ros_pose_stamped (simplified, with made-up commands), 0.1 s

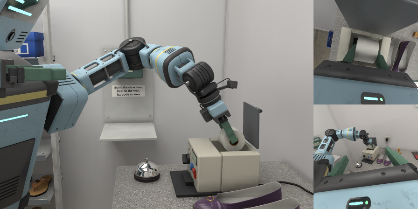R 354 -4 378, 34 94 -7, 94 -34 2, 110. L 563 491 156, 40 28 -87, 57 -82 0, 52. Camera 849 -407 433, -51 84 -19, 85 52 0
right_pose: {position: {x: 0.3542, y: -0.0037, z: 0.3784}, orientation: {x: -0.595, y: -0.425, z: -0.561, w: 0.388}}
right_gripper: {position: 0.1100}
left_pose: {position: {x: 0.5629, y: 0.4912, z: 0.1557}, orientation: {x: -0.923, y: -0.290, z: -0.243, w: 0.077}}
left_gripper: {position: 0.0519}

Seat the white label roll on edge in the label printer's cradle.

right_pose: {position: {x: 0.3543, y: -0.0037, z: 0.3784}, orientation: {x: -0.595, y: -0.425, z: -0.561, w: 0.388}}
left_pose: {position: {x: 0.5627, y: 0.4914, z: 0.1287}, orientation: {x: -0.922, y: -0.292, z: -0.243, w: 0.078}}
left_gripper: {position: 0.0419}
